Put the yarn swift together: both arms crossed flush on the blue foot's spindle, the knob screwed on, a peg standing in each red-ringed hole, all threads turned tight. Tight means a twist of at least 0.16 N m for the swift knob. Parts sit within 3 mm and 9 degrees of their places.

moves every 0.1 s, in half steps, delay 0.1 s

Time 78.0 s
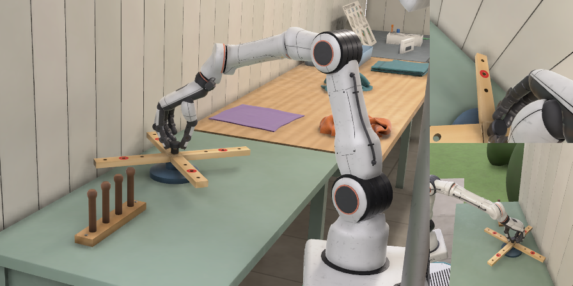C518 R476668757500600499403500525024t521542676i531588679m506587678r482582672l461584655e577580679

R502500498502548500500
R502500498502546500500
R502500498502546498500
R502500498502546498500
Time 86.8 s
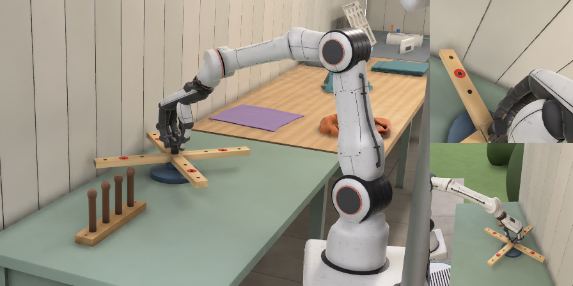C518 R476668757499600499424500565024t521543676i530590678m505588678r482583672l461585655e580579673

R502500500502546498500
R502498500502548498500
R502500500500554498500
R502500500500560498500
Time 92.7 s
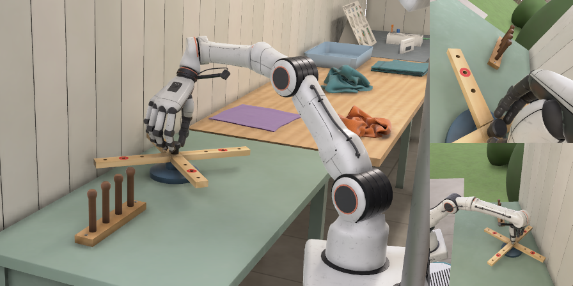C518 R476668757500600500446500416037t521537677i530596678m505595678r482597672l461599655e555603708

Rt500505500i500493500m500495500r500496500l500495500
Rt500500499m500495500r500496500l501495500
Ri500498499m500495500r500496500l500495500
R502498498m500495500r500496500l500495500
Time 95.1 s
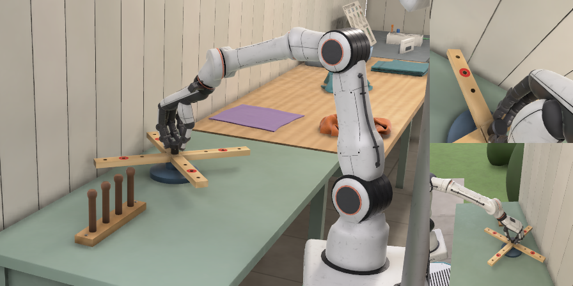C518 R476668757499600499419500559025t521543676i530589679m506588678r482582672l461585655e580579674

R502500498502544498500
R504500497500546498500
R502500500500550498500
R502500500500556498500
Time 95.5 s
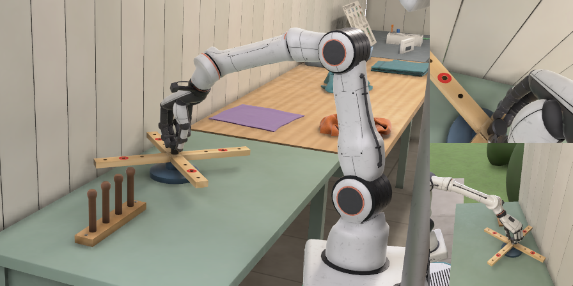C518 R476668757499600499440500580024t521543676i530590679m506589678r482582672l461585655e579578671

R502500500502562498500
R502500500502568498500
R502500500499576496500
R502500500497584496500
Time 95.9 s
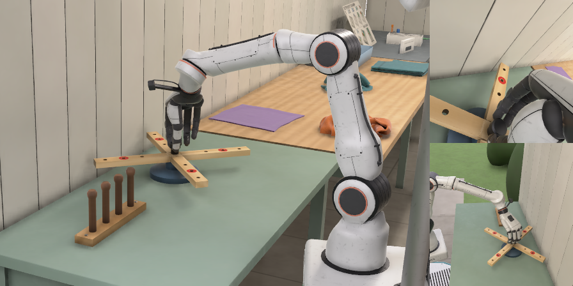C518 R476668757498600500479500598024t522543676i530590679m506588678r482582672l461585655e573580672

R502500500497588496500
R504500499497588496500
R504502497498586498500
R504502499498578498500
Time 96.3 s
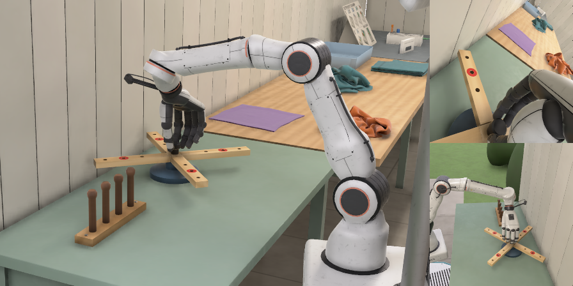C518 R476668757499600501549500587025t523543677i530590679m506588678r482582672l461585655e556588679

R504500499495572497500
R504500499496566499500
R502502498496540499500
hold
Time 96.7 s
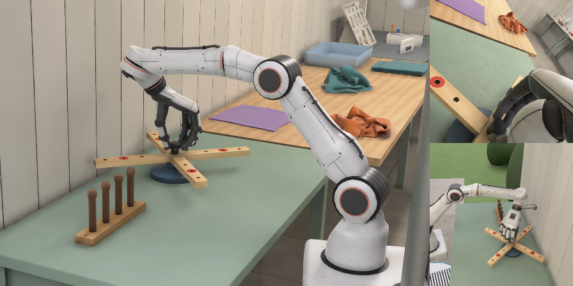C518 R476668758499600502588500548024t523542677i530589679m506587678r482582672l461585655e541601687

R504502497496500501500
hold
hold
Rt500518495i499487496m500496498
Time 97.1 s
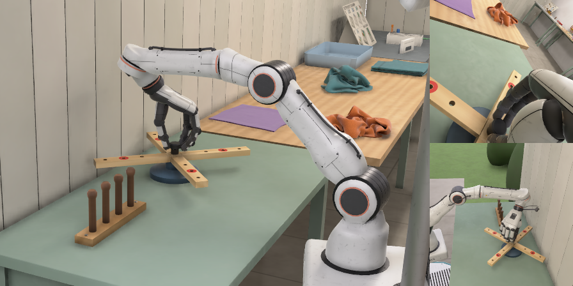C518 R476668758500600501591500542024t523543677i530589679m506587678r482582672l461585655e540603689

R504500497498498500500t500506499i500496499m500499500
R502500498498496500500t500499500i500501500m500501500r500501500l500501500
R502500498498490500500t500499500m500502500r500502500l500502500
R504500497498466500500t500498500i500502500m500502500r500503500l500503500
R502500498500440500500t500498500i500502500m500503500r500503500l500503500
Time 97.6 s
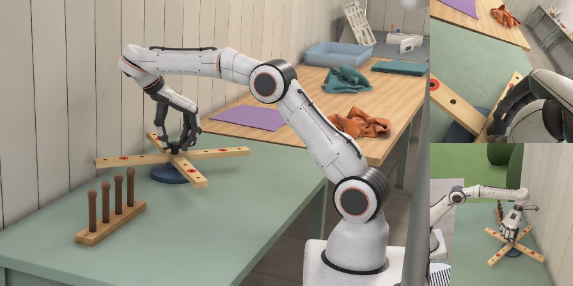C518 R476668758500600500588500548028t523540677i530591679m506589678r482584672l461586655e540602689

R501498496500428500500t500495499i500507499m500506500r500507500l500507500
R501496496502422502500t499496499i500505499r500511500l500511500
R502494498503418504500t499499500i499503499
R502494498500412502500t499501500i499499500
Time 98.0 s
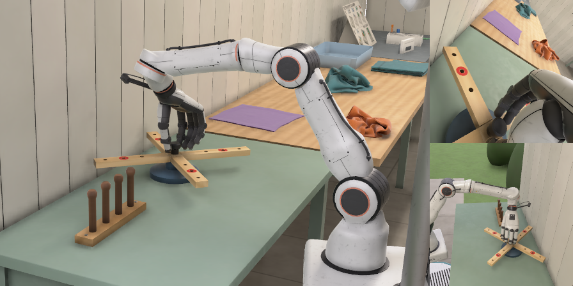C518 R476668757501600499550500586039t523536676i530597678m506595678r482593672l461596655e552590681

R502496498500410502500m500501500
R502496498503410504500t499501500i500499500
R504494497503418504500
R502494498501428504500
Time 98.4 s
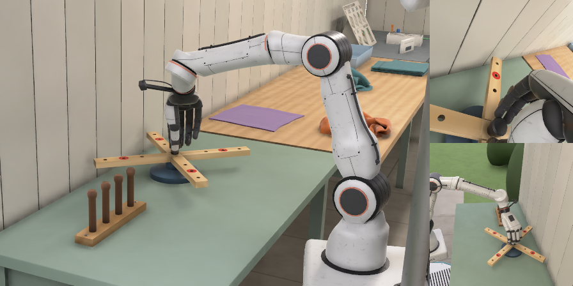C518 R476669757502600499494501600037t522537676i529596678m506596678r482596672l461599655e570581674

R502496500501432504500
R502496500501442504500
R502496500501450504500
R502496502501454504500
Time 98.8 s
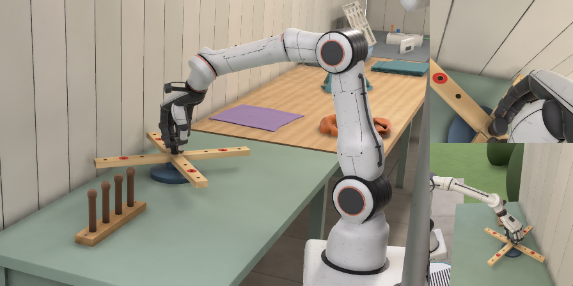C518 R476668757502600499443502582037t521537676i530596678m506596678r482596672l461599655e578579672

R504496501501454504500
R502496502501454504500
R500496502501454504500
R500498502498454502500
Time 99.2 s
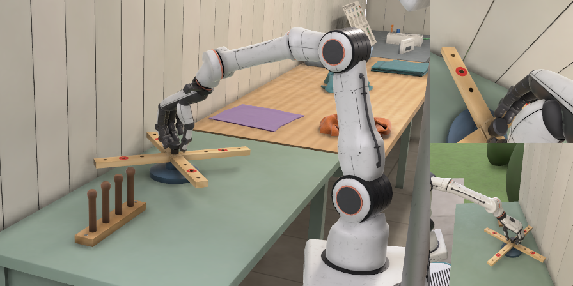C518 R476668757501600500421501561037t521537676i530596678m506596678r482596672l461599655e580579673

R502498502498454502500
R502496502500454502500
R502496500500448502500
R500496502498442502500
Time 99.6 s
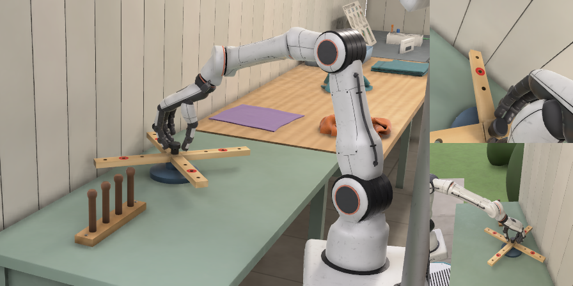C518 R477668757501600500403501526037t521537676i530596678m506596678r482596672l461599655e578580678

R500498502498440502500
R500498502498434502500
R502498502500424500500
R503498504500418500500
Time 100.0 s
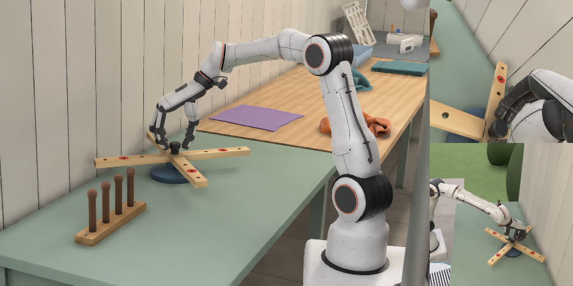C518 R476668757500600500401500486037t521537676i530596678m506596678r482596672l461599655e573584687

R500498502498416500500
R500500502496418501500
R500500502498430498500
R500500500498462498500
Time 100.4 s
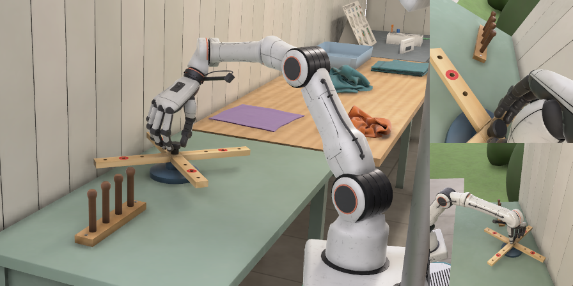C518 R477668757499600501433500426037t521537676i530596678m506596678r482596672l461599655e562595702

hold
hold
hold
hold
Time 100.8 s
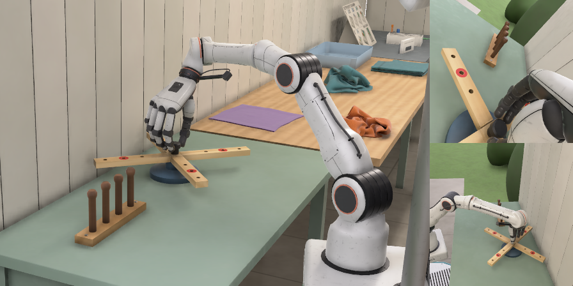C518 R477668757499600500440499420037t521537676i530596678m506596678r482596672l461599655e557600706

Rt500501500i500499500m500499500r500499500l500498500
Rt500505500i500495500m500495500r500495500l500495500
hold
Rt500504500i500495500m500495500r500495500l500495500
Rt500499500i500495500m500495500r500495500l500495500
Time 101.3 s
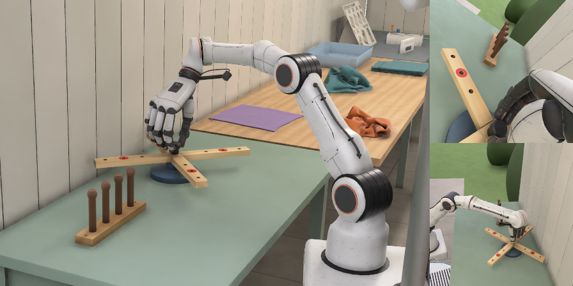C518 R476668757500600500440499420032t521540677i530593678m506593678r482593672l461596655e557601707

Ri500499500m500495500r500495500l500495500
Rm500495500r500495500l500495500
Rt500509498i500496499m500500499r500496500
Rt501519495i500491497m500498498
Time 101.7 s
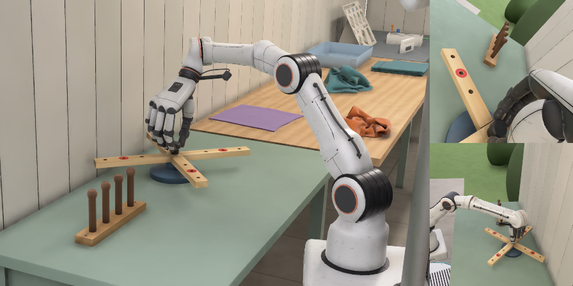C518 R476668757500600500440499420029t521539677i530590678m506588678r482586672l461589655e557601707

hold
R502498498500502500500t501518495i499490497m500496498
R502496498500526500500m500495498
R502496498500558500500t501518495i499489497
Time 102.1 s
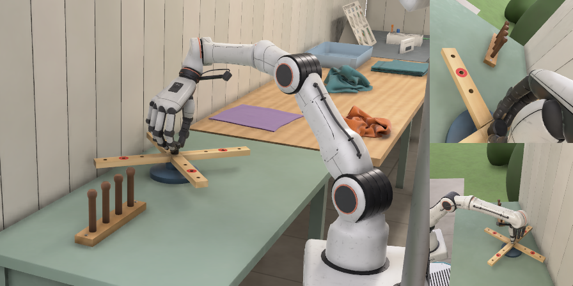C518 R477668757500600500440499420025t522542676i530589678m506589677r482584672l461587655e557600706

R502496498500576500500t502519495
R502496498500582502500t502522494i499487496m501494498
R502496498502586502500t503525493i499486496m501493498
R502498498502582502500
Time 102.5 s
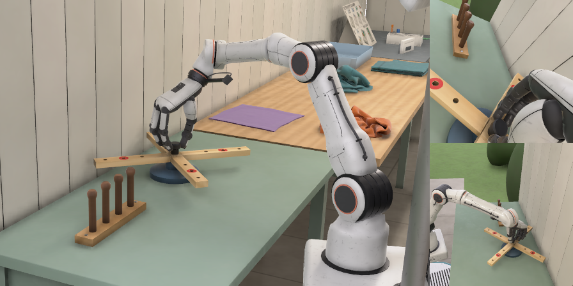C518 R476668757501600498409500459025t521543676i530589678m505589677r482584672l461587655e567589695

R502498498504572501500t503524493
R502498498504566501500
R502498498502560502500
R502498500502554502500
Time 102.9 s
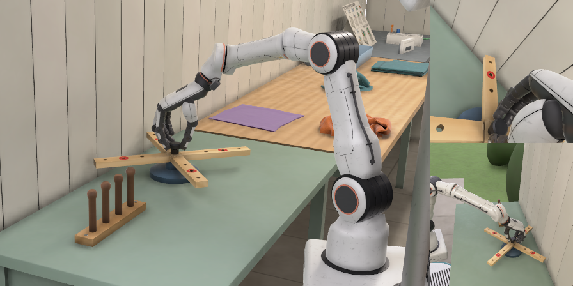C518 R476668757501600499400501508025t521543676i530590678m506589678r482584672l461587655e576581682

R502498500502548500500
R502498500502546498500
R502500500502546498500
R502500500502546500500
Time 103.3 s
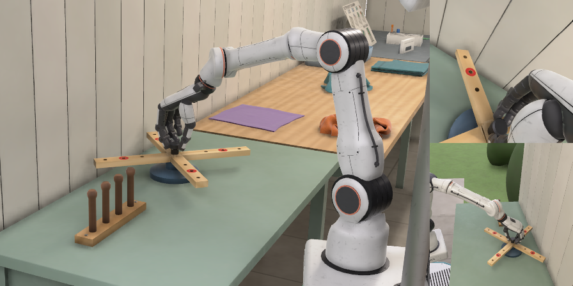C518 R476668757500600498414500550024t522544676i530590678m506589678r482584672l461587655e579579675

R502500500502544498500
R502500500502544498500
R502500500502546498500t502522493i499484495m500492497
R502500500500546498500
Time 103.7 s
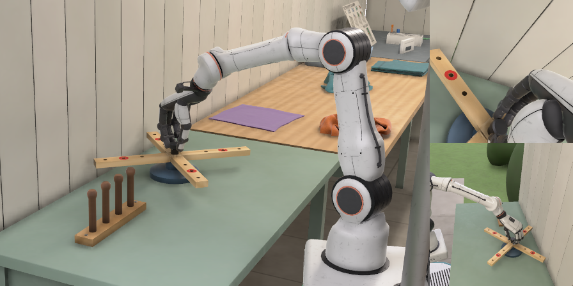C518 R476668757499600499432500573024t522544676i530590678m506589678r482584672l461587655e580578672

R502500500500554498500
R504500499500566498500
R504500499500572498500
R504500499500580498500
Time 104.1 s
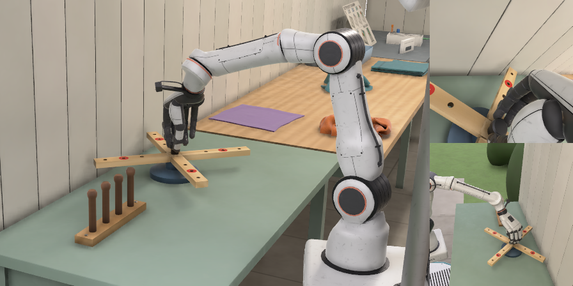C518 R476668757499600499465500594024t522544676i530590678m505589678r482584672l461587655e576579672

R504500499497588496500
R504500499497584496500
R504500499497572496500
R504500499497562496500
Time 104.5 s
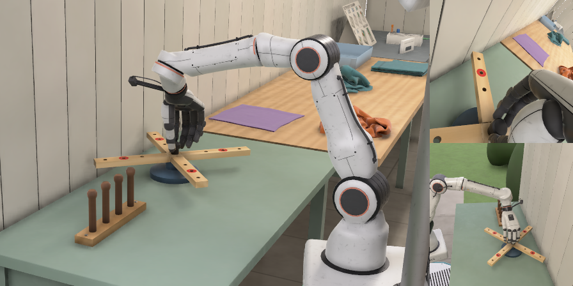C518 R476668757498600500533500595024t520543676i531589678m505589678r482584672l461587655e561585677

R504500497498560498500
R502500498498546498500
R502500498496524499500t510523493
hold
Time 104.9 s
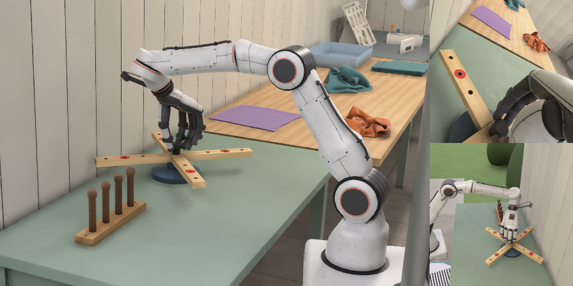C518 R476668758499600501568499573024t515544676i531588678m505590678r482584672l461587655e549593682

R503500495
Rt513523493m501490496
R503500495498510500500
R503500495498524500500t514523493
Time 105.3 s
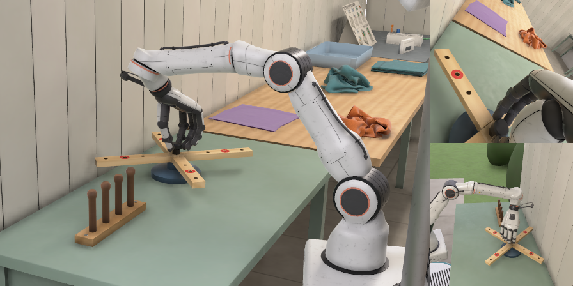C518 R476668758500600500570500571024t515544675i531588678m505590678r482584672l461587655e548594683

R501500496498526500500
R501500496498516500500t516523493
hold
hold
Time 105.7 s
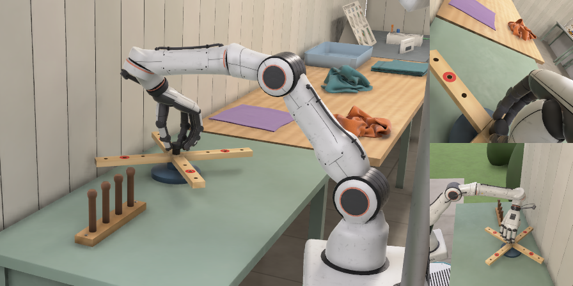C518 R476668758500600501579500561024t520544676i531588678m506591678r482584672l461587655e545597685

R503500494498516500500t504521494m500489496
R503500494498530500500
R501500494498522500500t500519494
hold
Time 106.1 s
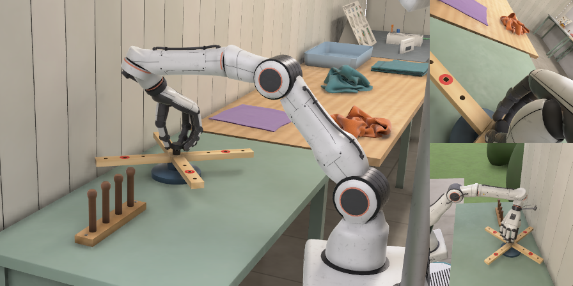C518 R476668758500600501584500554020t528547676i530586677m505591678r482584672l461587655e542600687

Rt498517494m501488495
hold
R501498494498504500500t497517494
R501498494498516500500
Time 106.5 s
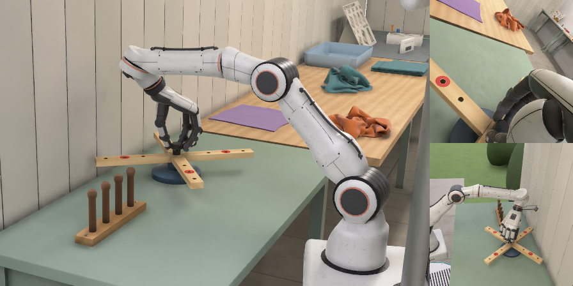C518 R476668758500600501587500549020t528547675i530586677m505591678r482584672l461587655e541601688

R501498492498526500500
R501498492498520502500t497518494i499490496
hold
hold
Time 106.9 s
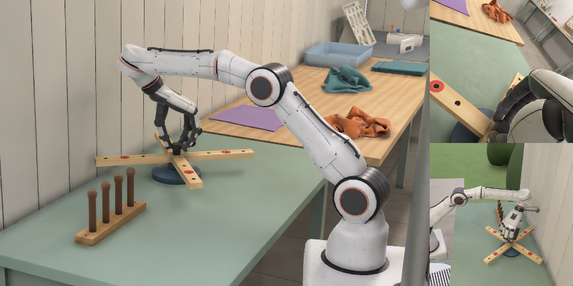C518 R476668758500600501593500536020t524547675i530585677m505592678r482584672l461587655e538605690

R501498494498516500500
R501498492498528500500
R499498494498520500500
Ri499492498m501485495
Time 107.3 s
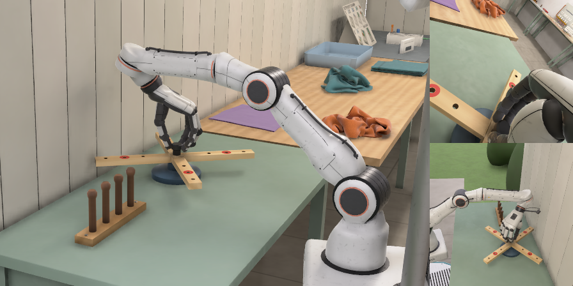C518 R476668758500600501596500529021t522546675i530584676m505592678r482584672l461587655e536609693

hold
hold
R501500492498502500500t501509498i499496499m500492498
Rt500501500i500500499m499500500
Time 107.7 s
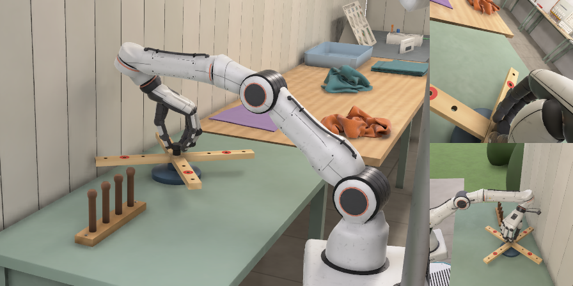C518 R476668758500600500597500523021t521547675i530584677m506593678r482584672l461587655e535610694

Rt500499500i500501500m500501500r500501500l500501500
Rt500499500i500502500m500502500r500502500l500502500
R501498494t500498500i500502500m500502500r500503500l500503500
R501494494498498502500t500497500i500503500m500502500r500504500l500504500
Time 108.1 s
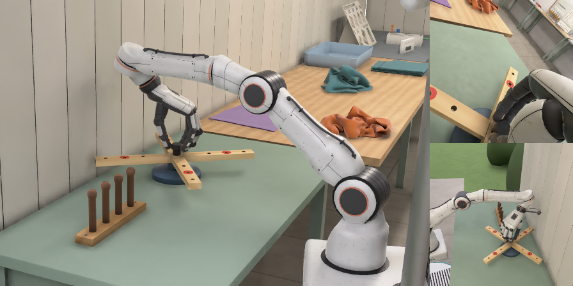C518 R476668758500600500598500522024t522545676i530586677m506595678r482585672l461588655e535611694

R501478494500486502500t500494500i499508500m500504499r500509500l500509500
R501456494500472500500t500494500i499509500m500503499r500510500l500510500
R495436480500452500500t500495501i499509501m500501500r500508500
R491432463500436500500i500503501m500498500
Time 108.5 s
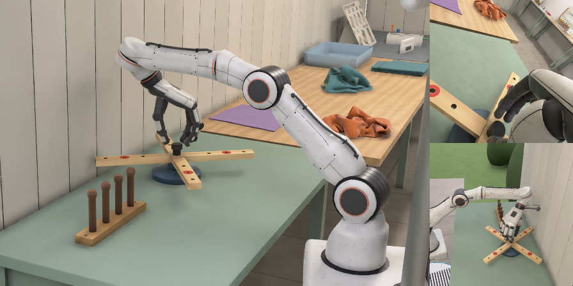C518 R476662757500600500594500535038t521539676i530596677m505599678r482595672l461598655e537607691

R481444434500424500500
R474462415502418502500i500498500
R468474400502412502500
R467478394500410502500
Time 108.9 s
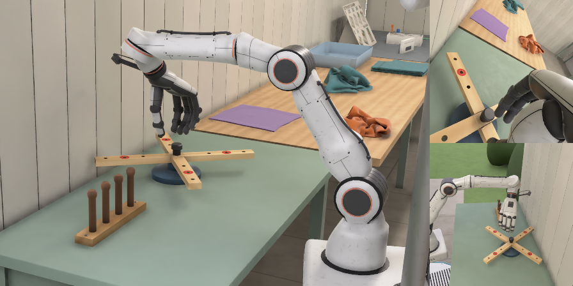C518 R471652742500600500559500581039t521537677i530597678m505597678r482597672l461600655e550591677

R465482392500408502500
R465486394501408504500
R467490394501408504500
R467494394499406504500
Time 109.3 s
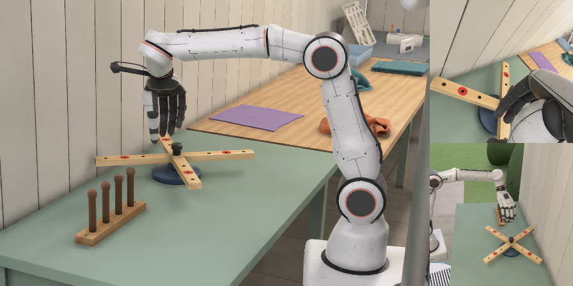C518 R463650720501600500495500600039t521537677i530597678m505597678r482597672l461600655e568581665

R465498392499406504500
R465502394499408504500
R467506398499412504500
R471512409497418505500
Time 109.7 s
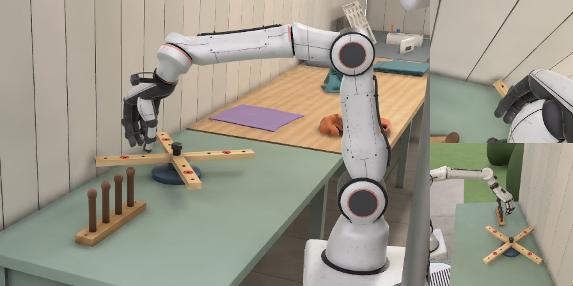C518 R455650697501600501433500574039t521537677i530597678m505597678r482597672l461600655e582577661

R478520430497438505500
R486526458497462505500
R493520479496480503500
hold
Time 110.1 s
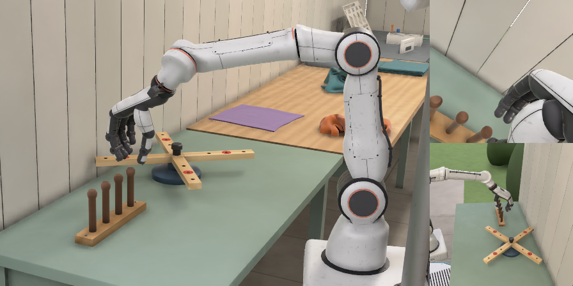C518 R451654685501600501410500544039t521537677i530597678m505597678r482597672l461600655e585577660

hold
R502498500
hold
hold
hold
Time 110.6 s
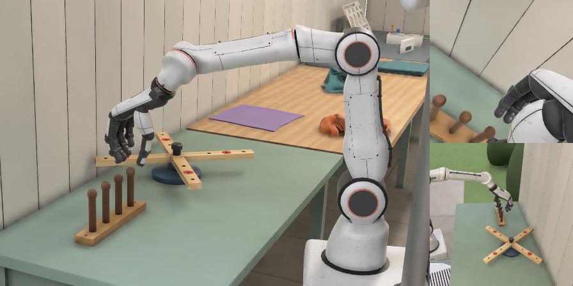C518 R451655684500600500409500541039t521537677i530597678m505597678r482597672l461600655e585577660

R502500502
hold
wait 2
R502514502
R503532504
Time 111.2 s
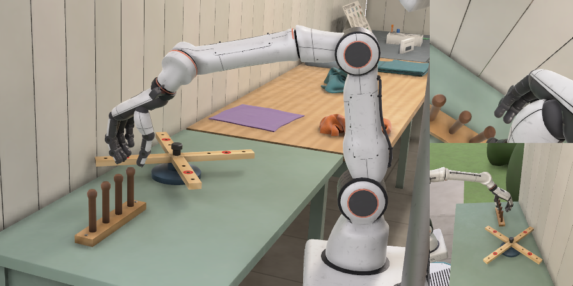C518 R451656684500600500409500541039t521537677i530597678m505597678r482597672l461600655e585577660

R501542504
R500542502
R502538502
R502530502
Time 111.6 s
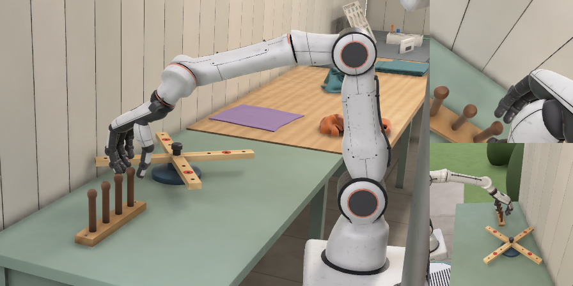C518 R451665684500600500409501541039t521537677i530597678m505597678r482597672l461600655e583577661

R502514500
R502504500
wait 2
Rt500505500i500495500m500495500r500495500l500495500
hold
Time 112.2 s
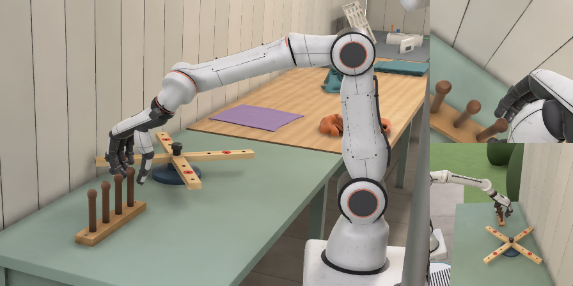C518 R451668685500600500409500541039t521537677i530597678m505597678r482597672l461600655e582577661

Rt500505500i500495500m500495500r500495500l500495500
Rt500504500i500495500m500495500r500495500l500495500
Rt500504500i500495500m500495500r500495500l500495500
Rt500504500i500495500m500495500r500495500l500495500
